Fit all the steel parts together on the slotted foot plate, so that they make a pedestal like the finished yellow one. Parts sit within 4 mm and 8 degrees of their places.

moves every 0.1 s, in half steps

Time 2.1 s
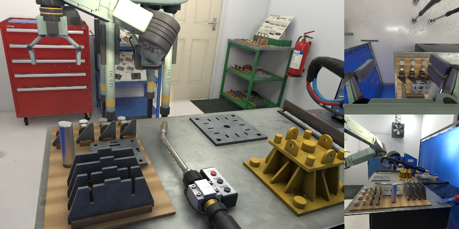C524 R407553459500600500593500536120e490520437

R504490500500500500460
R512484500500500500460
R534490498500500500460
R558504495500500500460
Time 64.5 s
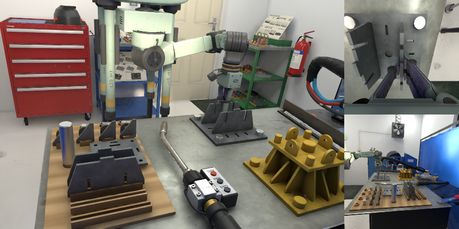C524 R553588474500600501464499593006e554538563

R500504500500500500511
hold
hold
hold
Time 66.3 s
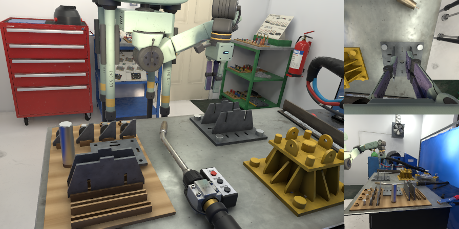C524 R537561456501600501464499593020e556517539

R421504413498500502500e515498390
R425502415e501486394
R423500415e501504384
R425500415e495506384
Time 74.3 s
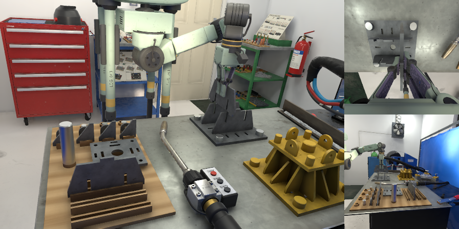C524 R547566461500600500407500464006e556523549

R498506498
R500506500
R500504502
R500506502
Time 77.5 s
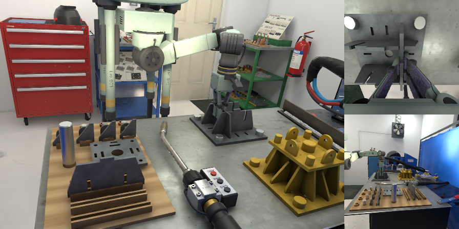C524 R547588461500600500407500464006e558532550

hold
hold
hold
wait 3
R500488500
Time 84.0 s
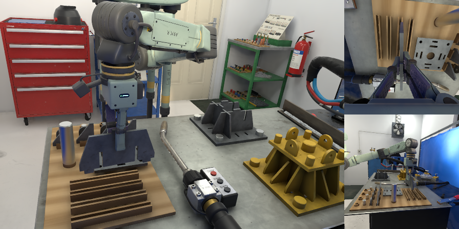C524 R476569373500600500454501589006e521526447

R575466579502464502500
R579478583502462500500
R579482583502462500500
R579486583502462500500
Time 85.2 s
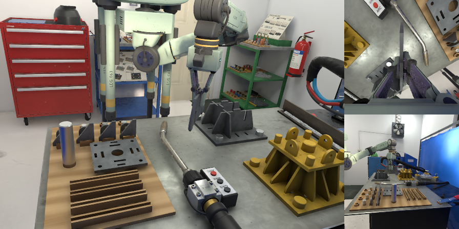C524 R524562424500600500404500529006e558519503

R581488585502462500500
R579488583500462500500
R579488583500462500500
R579486581502462500500
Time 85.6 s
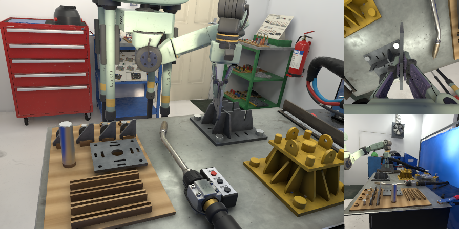C524 R538560439500600500400500506006e559520525

R579488581502462500500
R579490583500462500500
R577494583500464500500
R573500577502466500500
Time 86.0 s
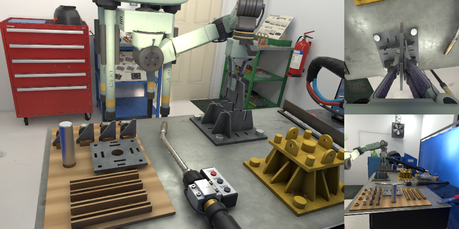C524 R554559456500600500402500479006e557521543

R565508567502472500500
R549518549500482498500
R534526536500490498500
R518526518500496500500
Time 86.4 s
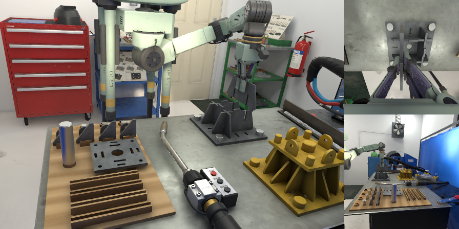C524 R566563468500600500407500464006e554525554

R504518506
R500510502
hold
hold
hold
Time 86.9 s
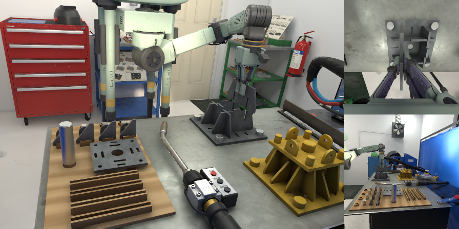C524 R566566468500600500407500464006e555526555

hold
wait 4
R498500498502500498500
R498504498
R498504498
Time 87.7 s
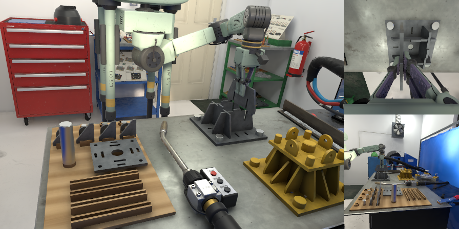C524 R566567468501600501407501464006e555526555

R500504500
R500504500
R500506500
R500506500
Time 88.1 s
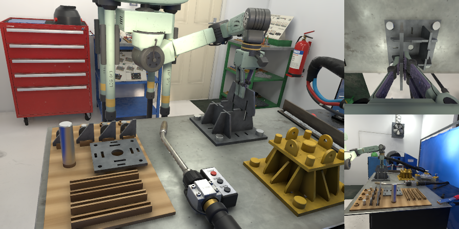C524 R566569468500600501407501464006e555527555

R500506500
R500504500
hold
hold
hold
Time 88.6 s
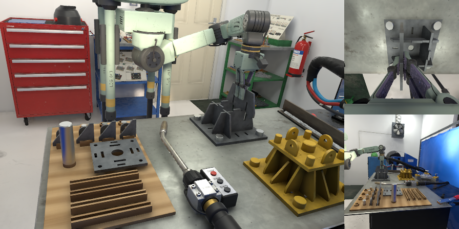C524 R566570468500600501407501464006e555528555

R500506502
R500520502
R498536500
R498542500
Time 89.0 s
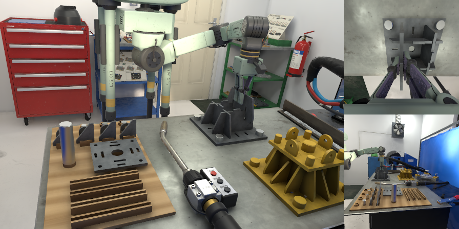C524 R566576468501600501407501464006e555530556

R500546500
R500540500
R500528500
R500516502
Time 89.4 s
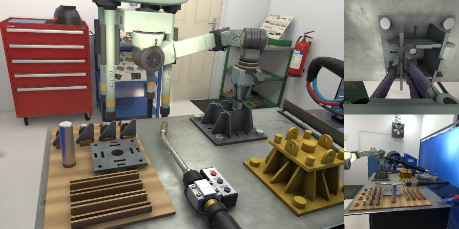C524 R566584468500600501407501464006e556534556

R500508502
R500506500
R500504500
R498506500
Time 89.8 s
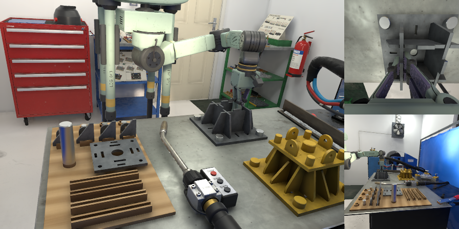C524 R566586468500600501407501464006e556535557

R498506500
R500506500
R500504500
R500502500
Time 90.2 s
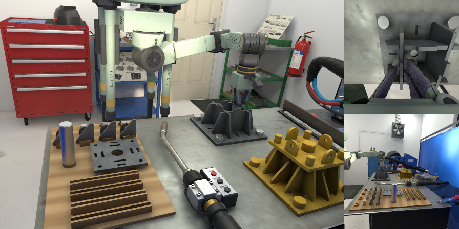C524 R566588468500600501407501464006e557536557

R500500500
hold
hold
R500502500500500500511
hold
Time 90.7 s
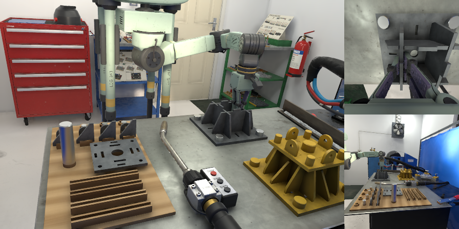C524 R566588468500600501407501464010e557536557

hold
hold
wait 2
R500488502
R500474502
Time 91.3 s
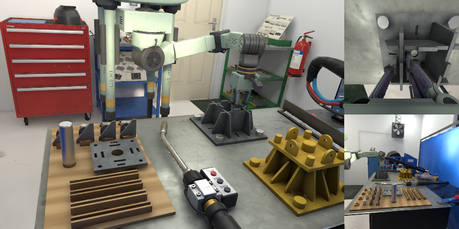C524 R566588468500600501407501464017e557536557

R500450500
R498432498
R494412498
R486406494500504500503
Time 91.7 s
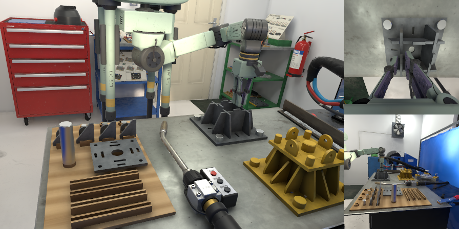C524 R565573468501600501407501464017e555529556

R462428482500516500500
R436458471500528500500
R420484465500536500500
R418494465500538500500
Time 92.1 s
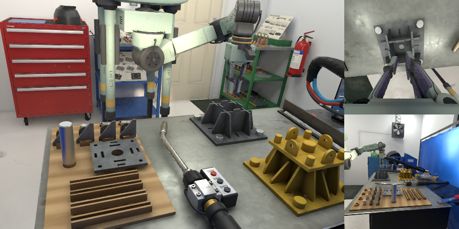C524 R556563464501600501403501477020e556524550

R420500467500538502500
R418502465500540502500
R418506465500540502500
R420506465500538502500
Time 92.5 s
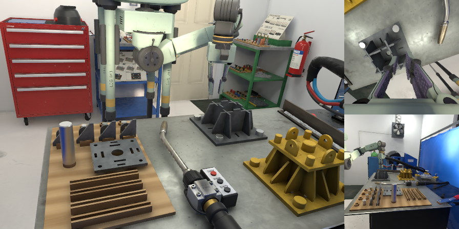C524 R537563456501600501400501509020e558523541

R420506465500538502500
R420506467500538500500
R420506467500540500500
R420506465500540502500
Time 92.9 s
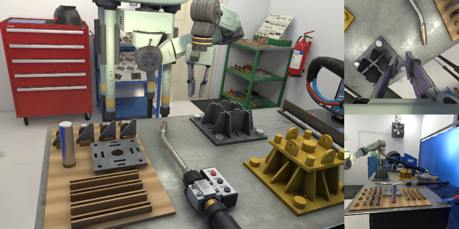C524 R520565449501600501407501536020e560521527

R420506465500540502500
R418506465498538502500
R418506465498538502500
R422506467500538502500
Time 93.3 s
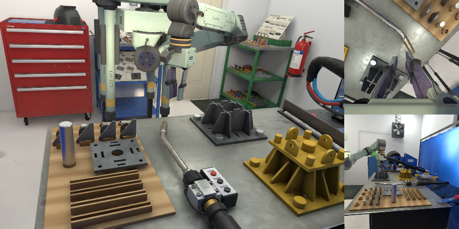C524 R506566442501600500418501557020e559520511

R420506465500540500500
R420508465500540500500
R420510465500540502500
R420512467498538502500
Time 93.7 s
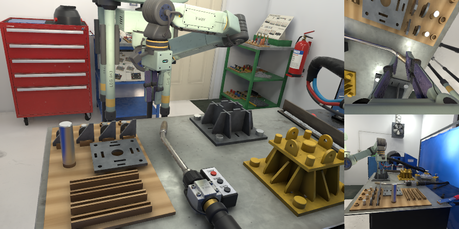C524 R487567434501600501440500580020e555519492

R420518467498538502500
R428522469500536500500
R444530477500526500500
R460534485498514502500
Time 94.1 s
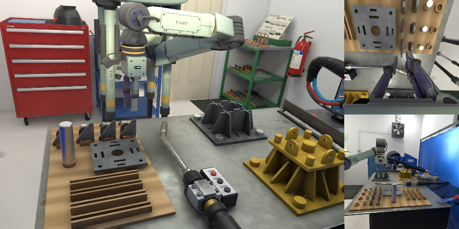C524 R472572428501600501462500592020e547520476

R480532492498506502500
R492524496
R498514498
hold
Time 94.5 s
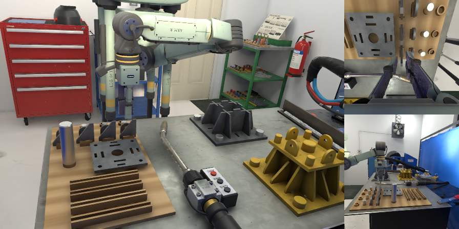C524 R469577427500600500464500593020e546522473

hold
hold
hold
R502508502
R502518502
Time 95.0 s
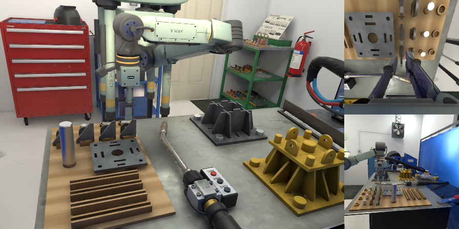C524 R470578427500600500464500593020e547523473

R502536500
R500548500
R500552500
R500546500
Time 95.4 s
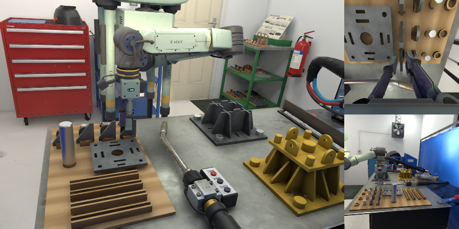C524 R470588427500600500464500593020e548526472

R500534500
R500522500500500500480
R500512500
R500508500
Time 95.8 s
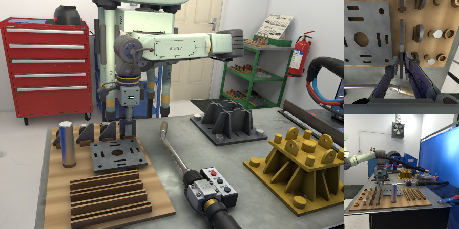C524 R470592427500600500464500593011e548529472

hold
hold
hold
R500488500
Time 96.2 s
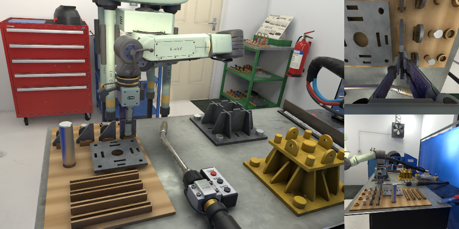C524 R470592427500600500464500593005e548529472

R500474500
R504454502
R512440506
R540436517
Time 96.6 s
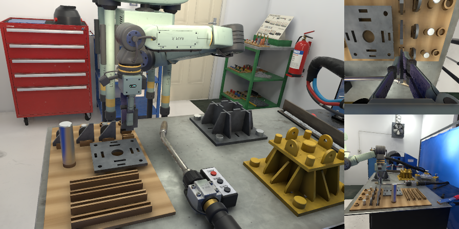C524 R471582428500600500464500593005e548525474

R570444531
R593454539
R599464545
R603472545
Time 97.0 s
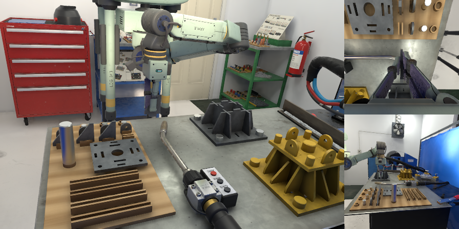C524 R490573436499600499464500593005e557525492

R603476545
R605478547e523510608
R601480545e511496610
R603480545e499482614
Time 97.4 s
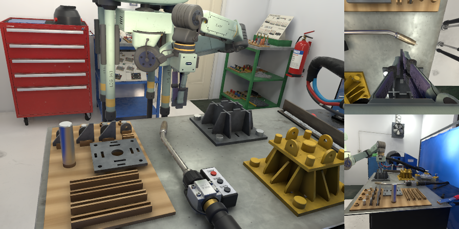C524 R511569445500600500464500593005e562528514

R605480545e493484612
R603484545e491494598
R603494545e483490594
R587524539e487506576
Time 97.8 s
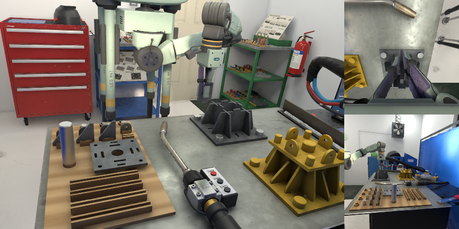C524 R532567455499600500464500593005e560526536

R566554529e495526554
R536578516
R512584506500500498500
R500576500
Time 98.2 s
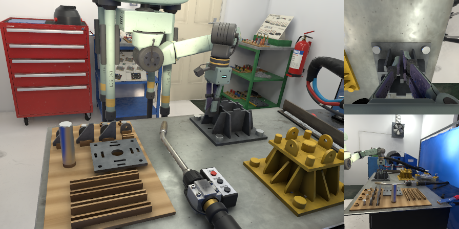C524 R539582458500600500464500593005e560533544

R498560498
R498544498
R498528500
R500512500
